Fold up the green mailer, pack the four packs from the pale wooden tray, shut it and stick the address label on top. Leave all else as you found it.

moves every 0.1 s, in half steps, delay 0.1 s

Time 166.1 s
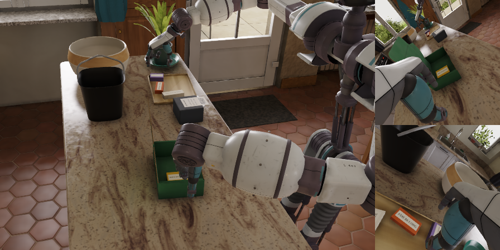C533 R469704703500600506400501492054t521507653i521609655m509554593e601622734 L506691463500600500523500403038t521482653i522402655m509445593e615639408

R490548551
R496530524
R499512506
hold
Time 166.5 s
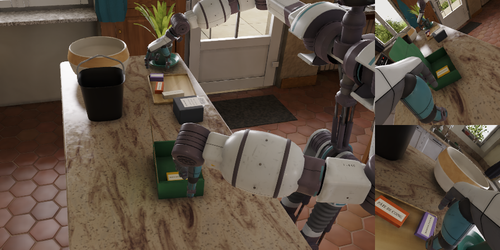C533 R466713715500600506400500498054t521507653i521609655m509554593e600623733 L506691463500600500523500403038t521482653i522402655m509445593e615639408

hold
hold
hold
R500522497502496499500
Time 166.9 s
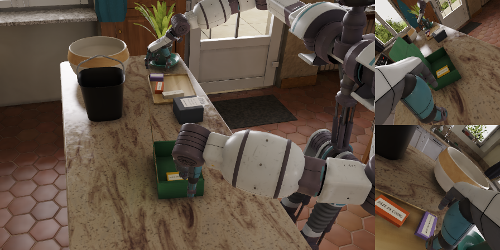C533 R466713715500600507400500498054t521507653i521609655m509554593e599623733 L506691463500600500523500403038t521482653i522402655m509445593e615639408

R501544494502492499500
R499552496
R502544499
R514528499500498500500
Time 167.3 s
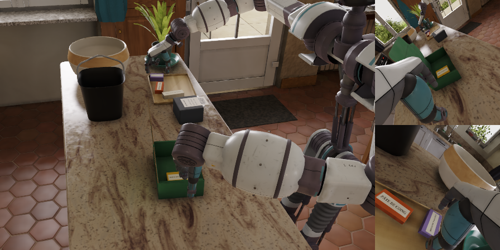C533 R466720714500600507400501494054t521507653i521609655m509554593e597624733 L506691463500600500523500403038t521482653i522402655m509445593e615639408

R526512500
R525504503
R520508502
R511514501
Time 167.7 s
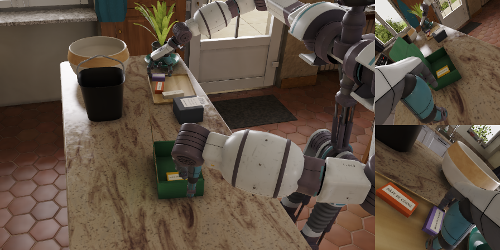C533 R470724714500600508400500493054t521507653i521609655m509554593e599623733 L506691463500600500523500403038t521482653i522402655m509445593e615639408

R507514499
R504510499
hold
hold
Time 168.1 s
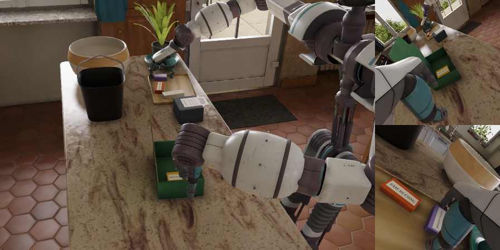C533 R472726714500600507400501493054t521507653i521609655m509554593e600623733 L506691463500600500523500403038t521482653i522402655m509445593e615639408

Rt500502500
R500500500t500505500i500496500
Rt500508500i500492500
Rt500504500i500490500
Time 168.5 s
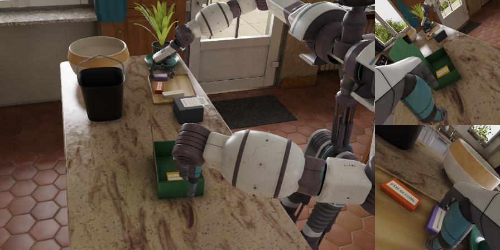C533 R472726714500600507400501493052t521509653i521609655m509554593e600623733 L506691463500600500523500403038t521482653i522402655m509445593e615639408

Rt500503500i500496500
Rt500503500i500501500
Rt500502500i500498500
Rt500505500i501493500m500500497
Rt500507499i501489499m500499496
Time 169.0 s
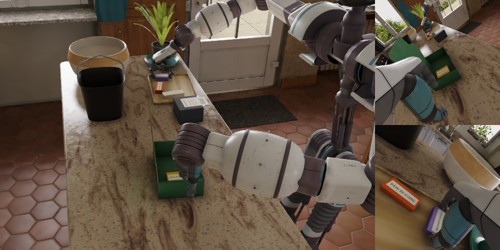C533 R472726714500600507400501493044t521514653i521603655m509554593e600623733 L506691463500600500523500403038t521482653i522402655m509445593e615639408

Rt500508499i501491499
Rt501510499i501490499m500500496
Rt501511499m500500496
Rm500500496
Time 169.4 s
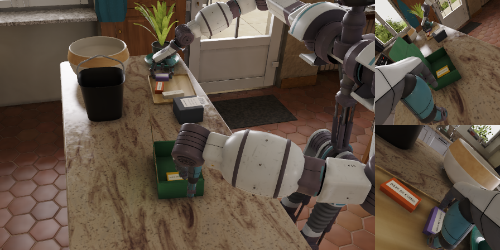C533 R472726714500600507400501493042t521514653i522600654m509554588e600623733 L506691463500600500523500403038t521482653i522402655m509445593e615639408

R500494500m500500496
R500472500
R500446497m500500496
R502422483e522488505
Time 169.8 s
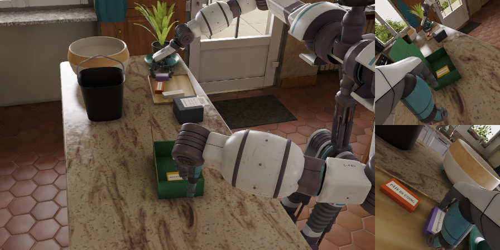C533 R472724714500600507400501493042t522514653i522600654m509554583e600622733 L506691463500600500523500403038t521482653i522402655m509445593e615639408

R504412463m500501497e525488506
R509416437e518490504
R511432417e512496503
R513456400t500510500m500501499
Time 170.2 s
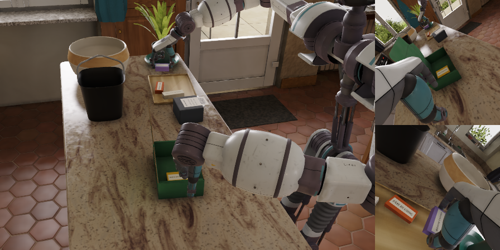C533 R473708707500600507400500493042t522514653i522600654m509555580e605619734 L506691463500600500523500403038t521482653i522402655m509445593e615639408

R513472390500498500500
R516492385
R516500385
R515500384497498500500
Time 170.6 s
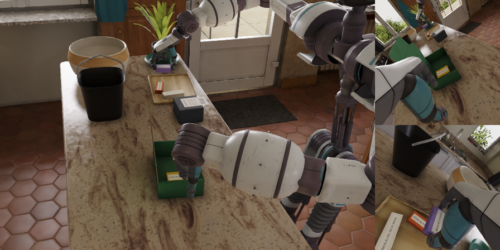C533 R476701685500600508400500493043t522514653i522600654m509556579e603621734 L506691463501600500523500403038t521482653i522402655m509445593e615639408

R518500384499496498500
R518500384
R516498385500498500500
R515498384500498500500
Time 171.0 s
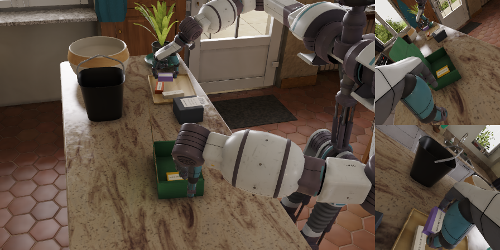C533 R480701661500600508400501491043t522514653i522600654m509556579e594625732 L506691463500600500523500403038t521482653i522402655m509445593e615639408

R517500382500496500500
R516500385
R516500385e429534465
R516498385499498498500
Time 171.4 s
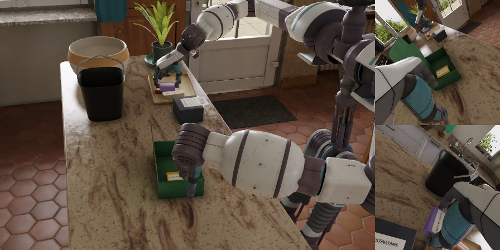C533 R483701637499600508401500489043t522514653i522600654m509556579e581632726 L506691463500600500523500403038t521482653i522402655m509445593e615639408

R517498382
R518502384500498500500
R516500385500496500500
R516498385e417534430
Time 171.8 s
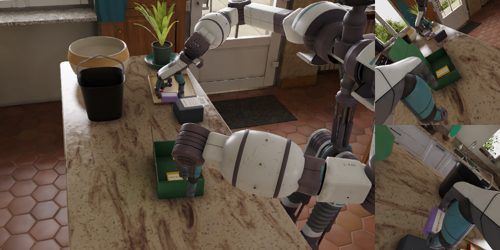C533 R486701613499600507401500488043t522514653i522600654m509556579e565640717 L506691463501600500523500403038t521482653i522402655m509445593e615639408

R516498385500498500500e416532423
R518500384e417534415
R518500384500498500500e421536410
R516502385e424534404
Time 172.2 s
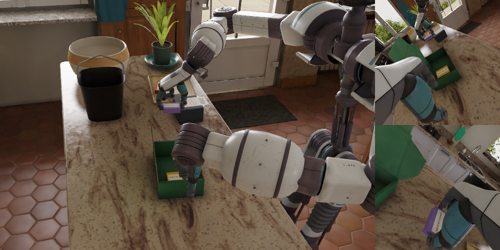C533 R490701589499600507401500487043t522514653i522600654m509556579e548647701 L506691463500600500523500403038t521482653i522402655m509445593e615639408

R515502384500498500500e429532398
R513498385e436526393
R515500384e442524391
R516504385e446524387
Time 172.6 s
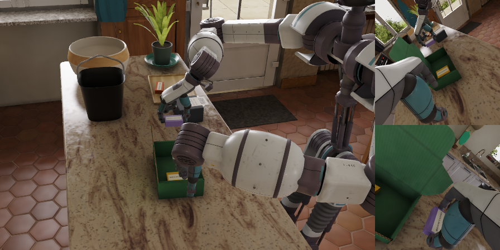C533 R493701565499600507401500486043t522514653i522600654m509556579e533654680 L506691463500600500523500403038t521482653i522402655m509445593e615639408

R515502384e452522385
R513502385501498502500e458518385
R513502385e464514383
R515504386e471514386
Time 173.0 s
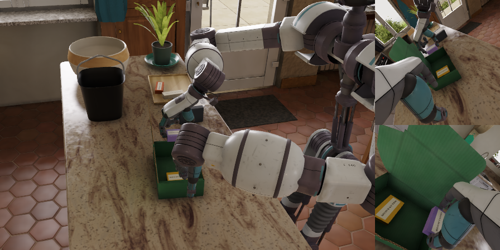C533 R496702538499600508401500485043t522514653i522600654m509556579e521659650 L506691463500600500523500403038t521482653i522402655m509445593e615639408

R514508389e479514389
R512530406e491522408
R510556429e499530432
R507572457e507536461
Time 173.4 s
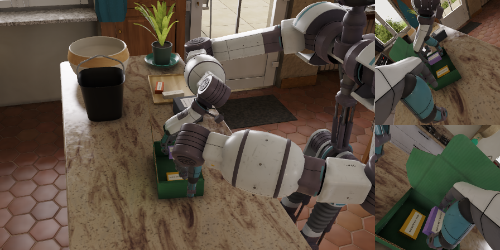C533 R499704518499600508401501485043t522514653i522600654m509556579e518662634 L506691463500600500523500403038t521482653i522402655m509445593e615639408

R501574479e510536484
R501558494e510528500
R501544502t501508500i501493500e508520504
R500522500t500503500i500498500
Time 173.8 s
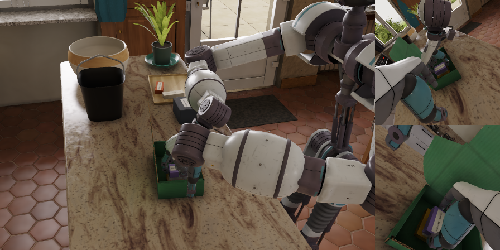C533 R499719512499600508401501485043t522514653i522600654m509556579e520669628 L506691463500600500523500403038t521482653i522402655m509445593e615639408

R500508500t500499500i500501500
hold
Rt500499500
Rt500499500i500501500
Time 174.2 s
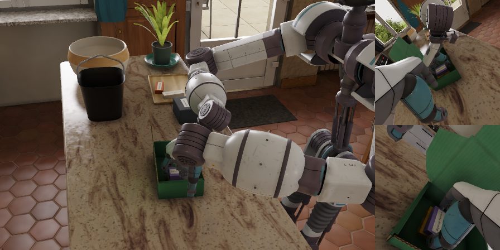C533 R499721512499600508401500485045t521513653i521602655m509556579e520670628 L506691463500600500523500403038t521482653i522402655m509445593e615639408

Rt500497500i500503500
Rt500493500i500508500m500499504
Rt500494500m500500507
Ri500504500m500500507
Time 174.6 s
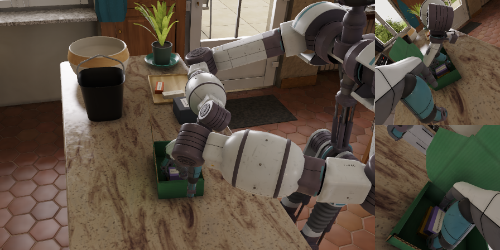C533 R499721512499600507401500485050t521510653i521605655m509555580e520670628 L506691463500600500523500403038t521482653i522402655m509445593e615639408

Rt500499500m500500508
Rm500500506
Rm500499505
Rm500499503
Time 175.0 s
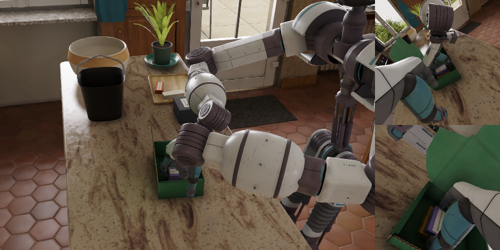C533 R499721512499600507401500485055t521506653i521609655m509555590e520670628 L506691463500600500523500403038t521482653i522402655m509445593e615639408

hold
R500494500m500500501
R500470500
R500440503t500501500i500498500
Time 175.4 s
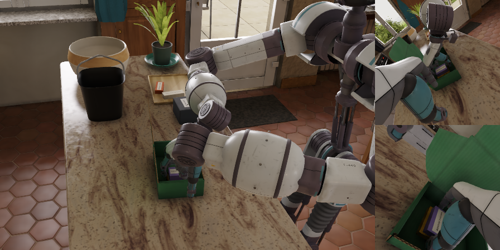C533 R499720512499600508401500485055t521506653i521609655m509554593e520670628 L506691463500600500523500403038t521482653i522402655m509445593e615639408

R497416512t500504500i500495500e487460510
R496412531t500508500i500491500e487454526
R491438566t500510500i500490500e496466562
R487474600t500510500i500490500e510482597
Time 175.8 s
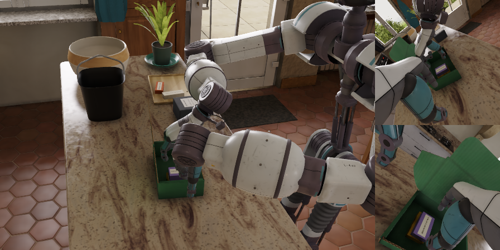C533 R499704516499600507401500485046t521511654i521602655m509554593e518663630 L506691463500600501523500403038t521482653i522402655m509445593e615639408

R485496619500502497500t500509500i500495500e521490616
R486494621t500502500i500496500e527486619
R486496618500502500500t500502500e533484616
R487496615i500497500e539482614
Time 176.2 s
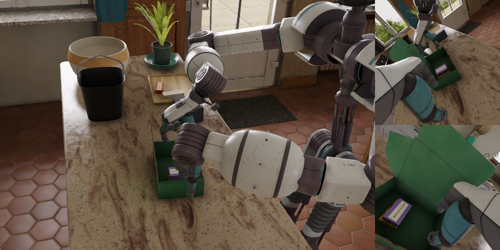C533 R496702540499600507401500485034t521520654i521595655m509554593e522659653 L506691463500600500523500403038t521482653i522402655m509445593e615639408

R487494615502502499500t501505499i501493499m500500497e545478612
R485496616502502499500t500502500i500501500m500500501e551476610
R483498618i500502500m500500501e556474606
R483498618502502499500e562472604
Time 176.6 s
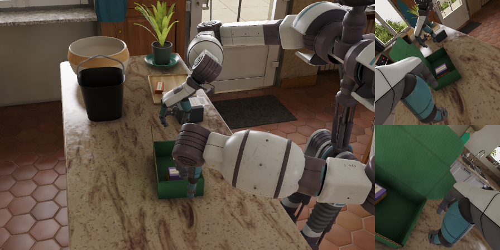C533 R493701564499600507401500486030t522523653i522592654m509554592e531655676 L506691463500600501523500403038t521482653i522402655m509445593e615639408

R482498616502504499500e565470599
R481496615500504500500e569466593
R481502615500504500500e572468588
R479500616500506500500e574468581
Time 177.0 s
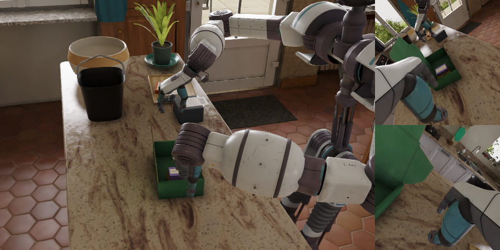C533 R489701588499600508401500489032t521522653i522594654m509554593e545649697 L506691463500600500523500403038t521482653i522402655m509445593e615639408

R477496615e576464570
R478500617502504499500e577460569
R479502616502506499500
R478502614
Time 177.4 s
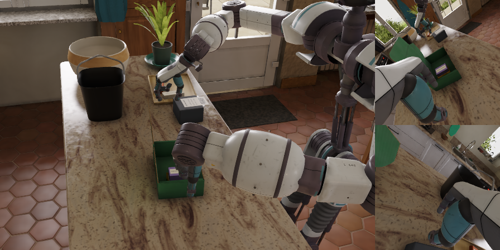C533 R485701613500600508400501492032t521522653i522594654m509554593e561641713 L506691463500600500523500403038t521482653i522402655m509445593e615639408

R478500614501504502500
R478498614501506502500
R479500616
R479500616500504500500
